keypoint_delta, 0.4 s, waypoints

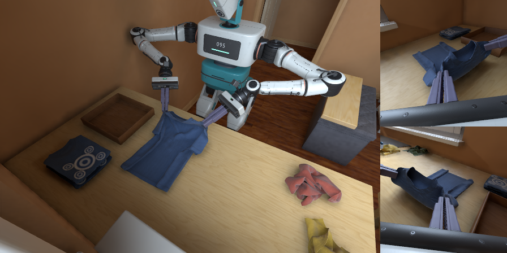R -120 601 714, 3 43 -90, -100 1 -3, 4. L 66 600 616, -80 43 -41, -46 -1 89, 4. Base. Camera 690, 0 71 70, 100 0 0

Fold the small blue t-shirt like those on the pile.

R508513507498489495507489495 L503513509494490503498490494 B500500500
